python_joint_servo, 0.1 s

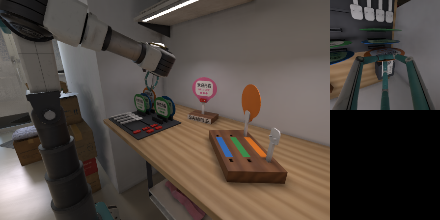R joints 68 8 -68 83 72 -80 8, 619 188 1010, 5 44 -90, 49 77 40, 0, tips 0 -4 199, 4 3 199, -6 4 200. Torso joints 453. Base. Camera -16 -716 1209, 61 73 -31, 75 -66 -4
arm.servo_j([1.182, 0.135, -1.188, 1.453, 1.251, -1.388, 0.145])
arm.gripper.move(0.000)
arm.move_thumb(0.000, -0.004, 0.199)
arm.move_index(0.004, 0.003, 0.199)
arm.move_middle(-0.006, 0.004, 0.200)
torso.move(0.453)
base.move(0.000, 0.000, 0.000)

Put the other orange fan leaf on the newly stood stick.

arm.servo_j([1.181, 0.147, -1.184, 1.472, 1.253, -1.394, 0.156])
arm.gripper.move(0.012)
arm.move_thumb(0.000, 0.010, 0.194)
arm.move_index(-0.012, -0.007, 0.192)
arm.move_middle(0.011, -0.006, 0.192)
